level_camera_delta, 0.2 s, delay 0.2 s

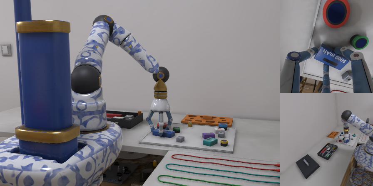R 89 371 1306, -1 100 -1, 87 1 -49, 52, tips 0 -34 147, 30 17 147, -30 17 147. Base. Camera 401, 0 15 99, 100 1 0

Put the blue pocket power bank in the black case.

R496485505500494500483t500509498i489494496m511494497 B500500500
